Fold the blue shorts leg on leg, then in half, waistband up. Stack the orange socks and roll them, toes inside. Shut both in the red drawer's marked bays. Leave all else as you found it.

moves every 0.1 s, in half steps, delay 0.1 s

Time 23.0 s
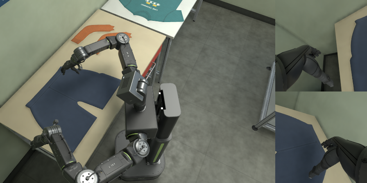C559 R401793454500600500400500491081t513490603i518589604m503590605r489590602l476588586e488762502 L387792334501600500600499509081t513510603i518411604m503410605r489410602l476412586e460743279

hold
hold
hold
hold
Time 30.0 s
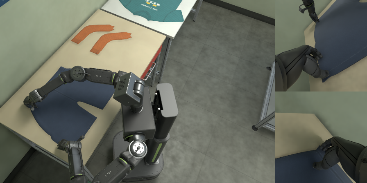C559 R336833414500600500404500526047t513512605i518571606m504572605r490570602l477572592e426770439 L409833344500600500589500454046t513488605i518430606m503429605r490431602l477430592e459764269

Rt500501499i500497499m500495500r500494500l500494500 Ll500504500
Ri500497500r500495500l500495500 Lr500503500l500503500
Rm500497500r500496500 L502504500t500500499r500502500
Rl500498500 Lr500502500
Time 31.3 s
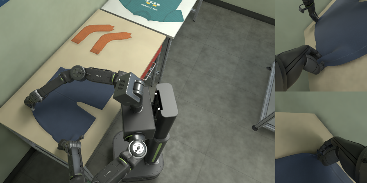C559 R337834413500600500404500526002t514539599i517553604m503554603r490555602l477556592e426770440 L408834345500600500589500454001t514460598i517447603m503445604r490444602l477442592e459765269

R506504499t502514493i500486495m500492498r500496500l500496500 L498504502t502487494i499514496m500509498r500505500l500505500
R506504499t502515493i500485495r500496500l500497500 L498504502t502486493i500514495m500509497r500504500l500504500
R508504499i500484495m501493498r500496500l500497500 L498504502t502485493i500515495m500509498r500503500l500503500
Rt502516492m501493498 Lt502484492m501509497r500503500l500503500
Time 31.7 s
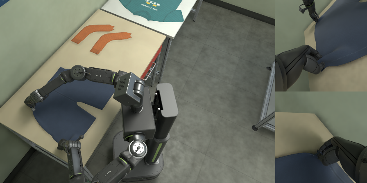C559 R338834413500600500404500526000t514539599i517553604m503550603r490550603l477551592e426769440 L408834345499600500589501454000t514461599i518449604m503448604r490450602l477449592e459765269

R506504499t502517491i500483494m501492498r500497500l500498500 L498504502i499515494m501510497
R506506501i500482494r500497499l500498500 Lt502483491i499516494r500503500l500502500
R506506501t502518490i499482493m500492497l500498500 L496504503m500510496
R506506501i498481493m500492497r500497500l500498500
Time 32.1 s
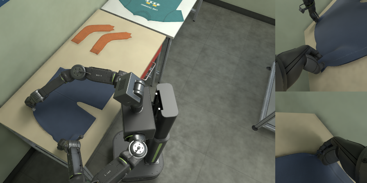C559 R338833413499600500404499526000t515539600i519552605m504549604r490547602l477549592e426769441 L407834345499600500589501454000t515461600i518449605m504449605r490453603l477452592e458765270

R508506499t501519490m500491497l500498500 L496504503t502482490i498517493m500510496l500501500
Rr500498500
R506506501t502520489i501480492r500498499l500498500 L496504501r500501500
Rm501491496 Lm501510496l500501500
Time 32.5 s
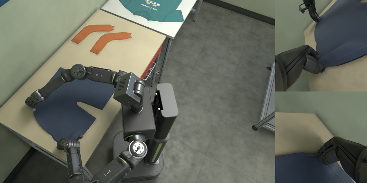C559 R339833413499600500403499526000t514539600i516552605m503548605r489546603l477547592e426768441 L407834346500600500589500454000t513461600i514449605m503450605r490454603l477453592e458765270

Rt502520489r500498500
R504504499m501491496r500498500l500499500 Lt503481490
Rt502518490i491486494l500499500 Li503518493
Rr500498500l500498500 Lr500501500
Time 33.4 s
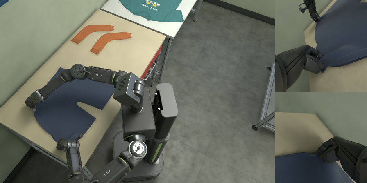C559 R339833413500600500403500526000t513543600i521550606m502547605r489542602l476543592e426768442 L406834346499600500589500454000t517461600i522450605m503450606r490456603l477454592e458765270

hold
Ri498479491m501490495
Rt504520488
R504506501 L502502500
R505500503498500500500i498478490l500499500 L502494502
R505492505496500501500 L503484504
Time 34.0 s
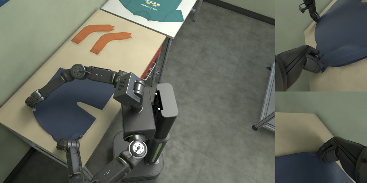C559 R339833413500600500403500526000t513542600i518551606m503546605r489541603l476542592e426768442 L406834346499600500589500454000t517461600i522449605m503451605r490457603l477455592e458765270

R505482507494500503500 L503472506
R507472507492500503500 L505460507l500501500
R508466509491500504500m501489495 L505456507i494519492m501508496
R507464507491500504500 L507456507500500498500
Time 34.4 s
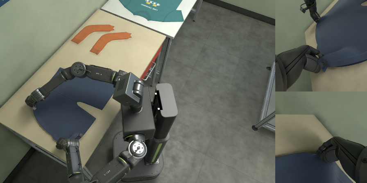C559 R340831414498600498403499526000t514542601i520550606m503546606r489541603l476542592e427766445 L406830346500600500589500454000t517460600i523449605m503454604r490457603l476455592e458763270

R505468507492502503500r500499500 L505460505t500481489
R505474505494500503500t503521487 L505468505r500501500
R503484506496500501500 L502480502i498521492
hold
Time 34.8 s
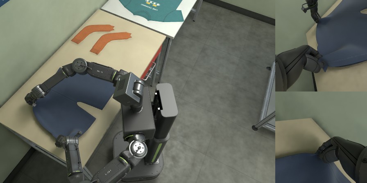C559 R340826415496600493404498527000t514542601i520550606m504546606r489540603l476541592e429763449 L407823348500600500589500454000t516459600i518448606m504455604r490457603l476455592e459759270

Lt500481489m500507497
L502498500t500480489l500501500
Li496521491m500507497
Lt500479488i496522491m501507497r500501500
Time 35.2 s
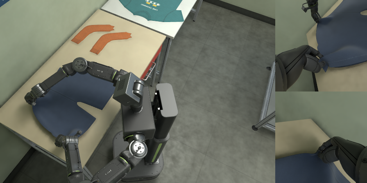C559 R340825415496600492404499526000t514542601i520550606m504546606r489540603l476541592e429763449 L407822348501600500589499454000t517460600i521448606m503456604r490458603l476456592e459758270

R504498499 Ll501501500
hold
Lr500501500l500501500
Li499524490
L502498502
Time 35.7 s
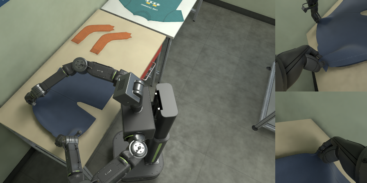C559 R340825415496600492404499526000t514542601i520550606m504546606r489540603l476541592e429763450 L407822348501600500589499454000t516459601i517448606m503457604r490459603l477457592e459758270

R502496502 L502490502
R502492502498500502500 L505480505t500479487e501482504
R505486503494500503500 L508462509
R507482505493500505500 L511446514
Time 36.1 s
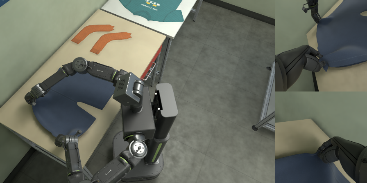C559 R340824415496600492404499526000t514542601i520550606m504546606r489540603l476541592e429763450 L407820348501600500589499454000t517459601i520448607m504458604r490459603l476457592e459757271

R507480507491500506500 L512434520
R507478507489500506500 L513430526500500502500
R505478507489500506500 L514430530
R505478507489500506500 L516430532
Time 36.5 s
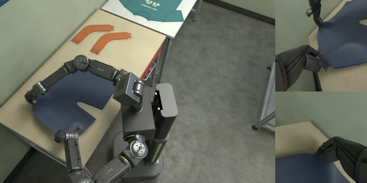C559 R341821416493599487404497526000t514542601i520550606m504546606r489540603l476541592e430762454 L409810351500600500589500454000t517459601i520448607m504458604r490459603l476457592e460751272

R505482507491500506500 L516434534e498460523
R507482507491500506500 L517434536e496460525
R507484507489500506500 L517436538e495462527
R507484507489500506500 L518438542e493464532
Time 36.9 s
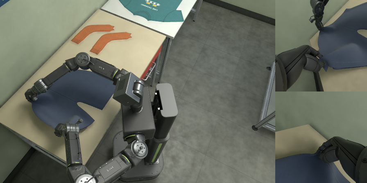C559 R341818417490598481404495527000t514542601i520550606m504546606r489540603l476541592e432761458 L411799357500600500589500454000t517459601i520448607m504458604r490459603l476457592e459745276

R507486507489500504500 L518440545e492464536
R505486507489500504500 L519442549e493466538
R505486507491500504500 L521446549e493468538
R505488507493500505500 L518454544e494472536
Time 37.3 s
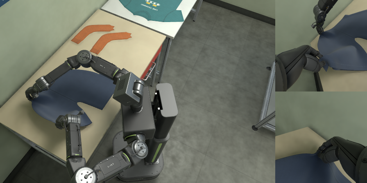C559 R342816418487596474404494527000t514542601i520550606m504546606r489540603l476541592e434760462 L414788365500600500589500454000t517459601i520448607m504458604r490459603l476457592e458738282

R505490503495500505500 L514466534502502500500
R504494501494500503500 L510478521
L506488511
L505494503
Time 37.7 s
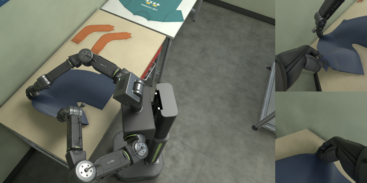C559 R342814419484594470404493527000t514542601i520550606m504546606r489540603l476541592e436760464 L416782372500600500589500454000t517459601i520448607m504458604r490459603l476457592e457734287

hold
hold
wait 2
L503498495
R504498497
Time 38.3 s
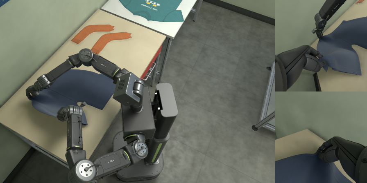C559 R342814419484594469404493527000t514542601i520550606m504546606r489540603l476541592e436761465 L416781372500600500589500454000t517459601i520448607m504458604r490459603l476457592e457734288

hold
hold
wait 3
B499499500
B496494500
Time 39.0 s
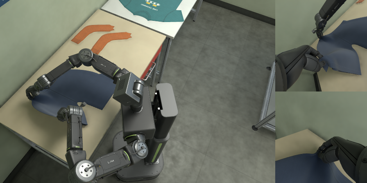C559 R342814419484594469404493527000t514542601i520550606m504546606r489540603l476541592e436761465 L416781372500600500589500454000t517459601i520448607m504458604r490459603l476457592e458734287

B489485500
B482475500
B476466500
B472459500
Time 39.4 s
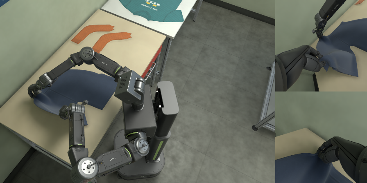C559 R346814424484594470404493527000t514542601i520550606m504546606r489540603l476541592e440760471 L420781377500600501589500454000t517459601i520448607m504458604r490459603l476457592e461734294

B468453500
B465449500
B463447500
B462447500
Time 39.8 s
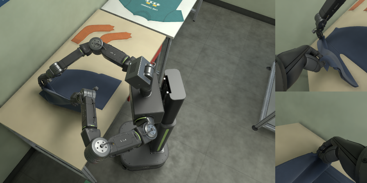C559 R357814446484594470404493527000t514542601i520550606m504546606r489540603l476541592e451760492 L431781399500600501589500454000t517459601i520448607m504458604r490459603l476457592e472734315

B463449499
R502498498 B466452499
B470457500
B475463500
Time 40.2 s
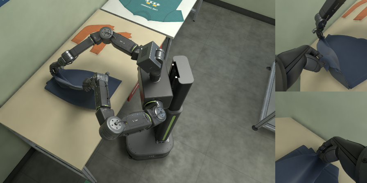C559 R369814468484594469404493528000t514542601i520550606m504546606r489540603l476541592e464761516 L443781422500600500588500453000t517459601i520448607m504458604r490459603l476457592e485734339

B480471500
B486480500
B493490500
hold
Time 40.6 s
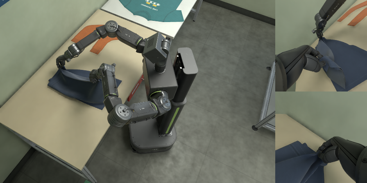C559 R378814485484594469404493528000t514542601i520550606m504546606r489540603l476541592e471761530 L452781438500600500589500454000t517459601i520448607m504458604r490459603l476457592e493734353

hold
L502500498
hold
hold
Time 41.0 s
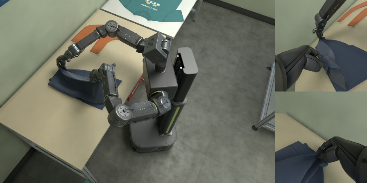C559 R378815485484594470404493527000t514542601i520550606m504546606r489540603l476541592e471761531 L452781438500600501589500454000t517459601i520448607m504458604r490459603l476457592e493734354

hold
hold
hold
hold
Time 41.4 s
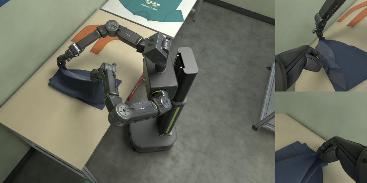C559 R378814486484594469404493528000t514542601i520550606m504546606r489540603l476541592e471761531 L452781439500600500588500453000t517459601i520448607m504458604r490459603l476457592e493734354

hold
hold
L501498494
L498498486
R502498498498500500500 L493500475
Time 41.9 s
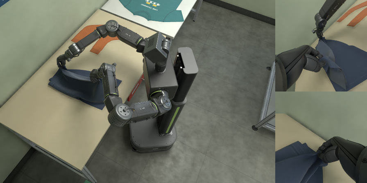C559 R378814485484594469404493528000t514542601i520550606m504546606r489540603l476541592e471761531 L452781438500600501589500453000t517459601i520448607m504458604r490459603l476457592e493734354

R501498496496500503500 L490500465
R499498496494502503500 L486500456
R499498496494502503500 L483502450
R500498498494502503500 L485504452500498500500
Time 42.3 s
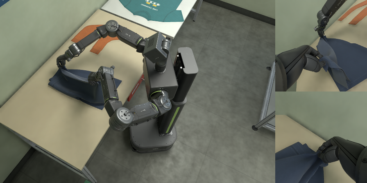C559 R377814485483593467404492528000t514542601i520550606m504546606r489540603l476541592e471761531 L449781432500600501588500453000t517459601i520448607m504458604r490459603l476457592e495736350

R500498498492502503500 L489508459498498500500
R500500500491502504500 L494516477496498501500
R500502502489502504500 L498528488494500503500
R501504504489502504500 L502542498493500505500e491508506
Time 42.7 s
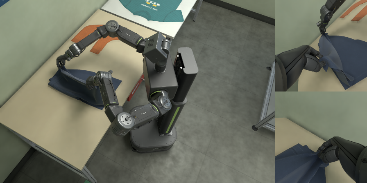C559 R377814484481591463405492530000t514542601i520550606m504546606r489540603l476541592e472762532 L447784426500600500589500454000t517459601i520448607m504458604r490459603l476457592e496738345

R501506504489504504500 L504550501491502506500e488506510
R500506502487504504500 L510542512487506508500
R503506504487504506500 L514532524486510513500
R503506504487502506500 L523522539484512515500
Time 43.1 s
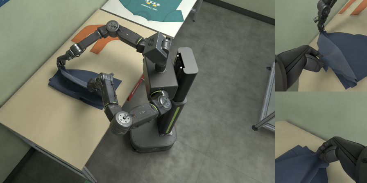C559 R376815485478588457406492532000t514542601i520550606m504546606r489540603l476541592e472763534 L448791427496600493588501452000t517459601i520448607m504458604r490459603l476457592e495739346

R503506506487502506500 L529518550485512517500
R505506505487502504500 L534516555485514517500
R505508505485504505500 L535518557485514517500
R505506505487504504500 L532520553484514515500
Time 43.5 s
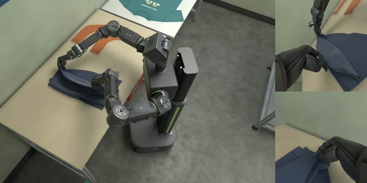C559 R377817486474583451406492534000t514542601i520550606m504546606r489540603l476541592e474766536 L452795435485598485584504445000t517459601i520448607m504458604r490459603l476457592e491737354

R503506506487502504500 L529522550486514513500e479488565
R503506504487502504500 L529524546486514511500
R503506504487502504500 L528526542486514511500
R503504504489502504500 L527528540486514511500
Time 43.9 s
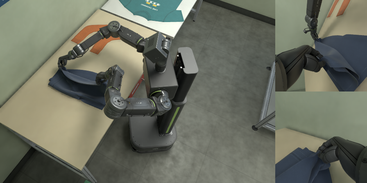C559 R377818487471578444407492536000t514542601i520550606m504546606r489540603l476541592e475769538 L456799444476594477578505438000t518459601i520448607m504459603r490459603l476457592e487735365

R504504501489502504500 L525526536486512511500
R504504501491502504500 L522522533488510510500
R504504499492502503500 L519518525491508508500m500505497
R502502500 L515514518493506505500
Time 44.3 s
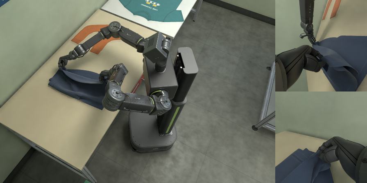C559 R377819487469573440408492538000t514542601i520550606m504546606r489540603l476541592e476771540 L460803450468590472573505432000t518459601i520448607m504459603r490459603l476457592e484734376

R502500500496502501500 L510508510l500501500
L507504503498502502500
Lr500501500
hold
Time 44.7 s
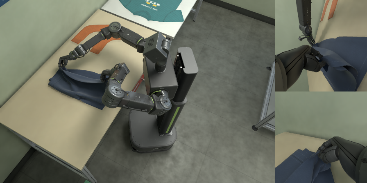C559 R377819487468572438408493539000t514542601i520550606m504546606r489540603l476541592e476772540 L461805452466589470572504431000t517459601i520448607m503460603r490459603l476458592e483735380

hold
R502498498498500502500 L505502503498502500500e504490511
R502498500494500503500 L508504509496504503500e506484523
R502500500491500506500 L513512518493506505500e503490538
R502500500487500506500 L516516523491508508500
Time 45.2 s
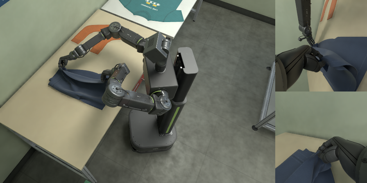C559 R376819487468571437408493539000t514542601i520550606m504546606r489540603l476541592e477773540 L462806453465589470571504430000t518459601i520448607m503460603r490460603l476458592e484733382

R502502498483500509500 L519522529488510510500e488518547
R500504500481500509500 L521524529488512510500e481534544
R500504500479500510500 L524526530488512510500e477546541
R500504500479502508500 L523526528488514512500e479548540
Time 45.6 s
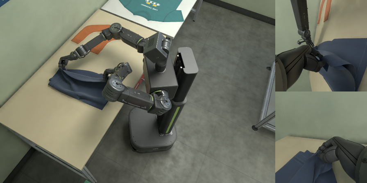C559 R376820487465565432409492540000t514542601i520550606m504546606r489540603l476541592e478777542 L464809457459585466568503426000t518459601i520448607m503460603r490460603l476458592e482735390

R500504498479502508500 L521526529490514512500
R500504498479502508500 L521528527490514512500
R500504498479500510500 L521528527490514512500e506506556
R500506498481500509500 L521528527490514512500e510500557
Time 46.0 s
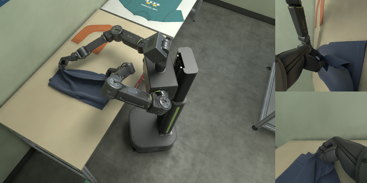C559 R376821487461553424409493541000t514542601i520550606m504546606r489540603l476541592e479783543 L467814463450579464560502420000t518459601i520448607m503460603r490460603l476458592e480742398

R502504498485502507500 L518522519492512510500e510498547
R502504498489502504500 L515514514495508507500e505500530
L509508504e503500516
hold
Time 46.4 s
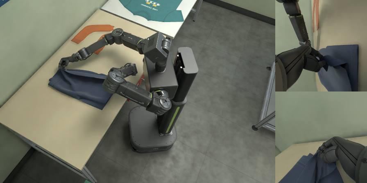C559 R375821487459544420410493543000t514542601i520550606m504546606r489540603l476541592e481790543 L470818467443573464555501416000t518459601i520448607m503460603r490460603l476458592e481742406

hold
R502498500
hold
Rt503520488i496479491 Lt500480488
Rt501509495i497487495m500497497r499507501l498506501 L505500503t498490495i497515494m501496501r499493501l498494501
R504498497t499487503i498504499m499510499r499517501l498516502 L507502507t496512502i498498498m500485502r499481501l498484502
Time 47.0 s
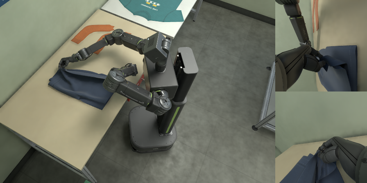C559 R375822487459543419410493543000t514542601i520550606m504546606r489540603l476541592e481791542 L470818467442573464554501416000t518459601i520448607m503460603r490460603l476458592e482742407

Rt499470504i498515499m499521500r499523500l501526500e502512498 L508502509t495529504i499486499m500475503r499474500l500477501
Rt499467503i498517499m500518499r500521499l502522499 L508502509t495533504i500485499l502478499e504498513
R504498499t500476501i499515499m500514499r501512499l502513498 L508502509i500485499m501481501r501489499
R506498499t500491500i499507500r501507499l501505499 L508502509t499509500i500494499m500491499r501495499
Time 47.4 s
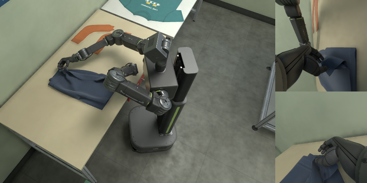C559 R375822487459543420410493543031t513519604i518562605m503563606r488562603l476565593e482792542 L471819468442573464554501416031t513481605i518436606m503439606r488436603l475437593e482742409

Ri500502500m500503500 L508504509i500499500m500497500
R504498499t500501500 L508504509t501499500i500502500l500499499
R504498499 L508504509m500501500
R504498501 L508502509502500500500
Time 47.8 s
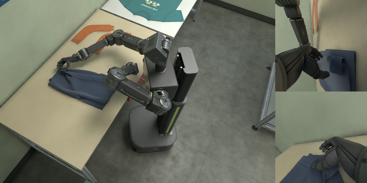C559 R376822487459543420410493543046t513510604i518568605m503569605r489568602l477570592e482792543 L472820470442573464554501416046t512490605i518431605m503431605r489432602l477430592e483742411

R504498501 L508502509e504500509
R504498501 L508502509504500499500
L505502505
R504498499
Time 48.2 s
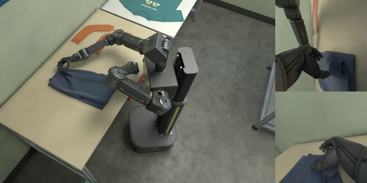C559 R376822488459543420410493543045t513510604i518568605m503569605r489569602l477570592e482792543 L473820472442574465554502416045t513490605i518432605m503432605r489432602l476430591e483743413

hold
hold
R507496503 L505498503500500498500
R510496510502500500500 L508494509501498496500
R514492524506500497500 L514488520504496491500
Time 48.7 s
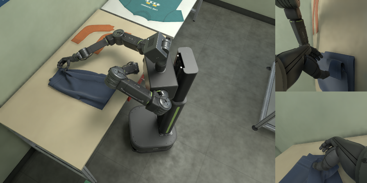C559 R376822488459543420410493543045t513510604i518568605m503569605r489569602l477570592e482792543 L473821473443574465554502416045t513490605i518432605m503432605r489432602l476430591e483743413

R521488535509500496500 L517484527508494488500
R525484540511500494500 L518478531510492486500
R527480540513500494500 L516474530511492484500
R525476538517500491500 L512470524513490481500
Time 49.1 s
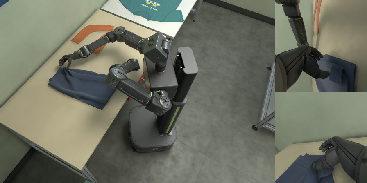C559 R379820494459547422410493543045t513510604i518568605m503569605r489569602l477570592e485787547 L475819477449579466557502418045t513490605i518432605m503432605r489431602l476430591e483744414

R524474534519500491500 L509468517515490481500
R523470528524500488500 L504466511517488481500
R525464526528500485500 L502462510517486481500
R526456522532500484500 L501458508519486480500e493494473
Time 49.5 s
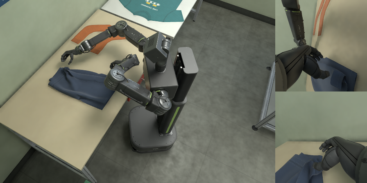C559 R383816501462557427410494542045t513510604i518568605m503569605r489569602l477570592e488777552 L477814481460587470562501422045t513490605i518432605m503432605r489431602l476430591e482744412

R528452519533500482500 L501456506519486480500e499480474
R525450514531498482500 L499454504519486480500e506470475
R524450510530498484500 L498456502517486483500e506472475
R519458505524498488500 L498462500514490485500e506478479
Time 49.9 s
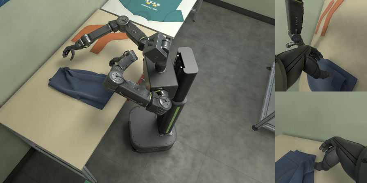C559 R387809505468573440409495542045t513510604i518568605m503569605r489569602l477570592e490768553 L477807483474594477569502428045t513490605i518432605m503432605r489431602l476430591e482741407

R515470503517500491500 L500472498510492490500e505482485
R508482501 Le504488491
hold
R502496498502500500500 L502498500
